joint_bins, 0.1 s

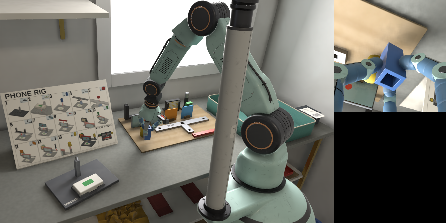R joints -20 34 113 -27 19 -37, 477 149 93, 23 -4 -97, 15 99 -1, 26, tips 0 -19 145, 20 10 145, -19 10 145. Torso joints 308. Base. Camera -467 620 772, 75 -45 -48, -47 -88 8

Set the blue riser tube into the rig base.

121 127 126 131 132 129 20 128 128 128 128 128 128 128 128 128 128 128 128 128
